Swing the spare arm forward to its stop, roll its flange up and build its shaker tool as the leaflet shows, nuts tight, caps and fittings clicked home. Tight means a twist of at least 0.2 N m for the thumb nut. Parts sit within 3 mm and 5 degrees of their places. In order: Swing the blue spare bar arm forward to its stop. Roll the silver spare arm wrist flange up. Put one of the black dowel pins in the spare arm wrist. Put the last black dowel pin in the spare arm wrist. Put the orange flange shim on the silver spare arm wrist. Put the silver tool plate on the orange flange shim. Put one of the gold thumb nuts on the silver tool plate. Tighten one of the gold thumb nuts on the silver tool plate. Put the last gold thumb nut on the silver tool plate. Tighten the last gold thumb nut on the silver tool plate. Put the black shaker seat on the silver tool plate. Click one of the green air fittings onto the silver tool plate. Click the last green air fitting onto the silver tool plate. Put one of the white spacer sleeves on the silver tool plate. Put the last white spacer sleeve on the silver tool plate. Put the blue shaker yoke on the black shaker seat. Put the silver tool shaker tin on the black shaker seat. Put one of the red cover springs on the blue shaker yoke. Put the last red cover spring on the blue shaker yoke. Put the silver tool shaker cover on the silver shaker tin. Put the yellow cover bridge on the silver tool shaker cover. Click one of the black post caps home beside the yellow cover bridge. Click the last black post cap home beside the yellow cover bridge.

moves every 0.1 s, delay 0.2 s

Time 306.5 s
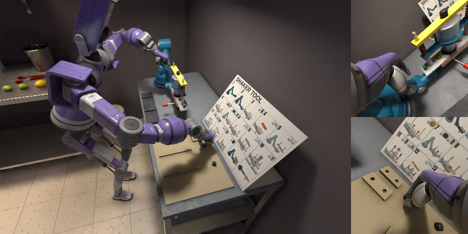C541 R539691416500600500587500549005t515532624i515561625m506544573r490540565e455620371 L478636538500600500400500492022t515479624i515428626m506457574r490460566e400597589

Rt502522492m500500497r500500497
Ri502479491m500500497
Rm500500497r500500497
R500498501
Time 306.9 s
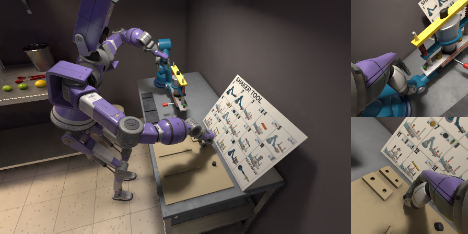C541 R539691416500600500587500549004t515533624i517560625m506544569r490540561e455620371 L478636538500600500400500492022t515479624i515428626m506457574r490460566e400597589

R500484503t504522492m500500497r500501497
R499469508
R499461518
R498459529m500501497r500501498
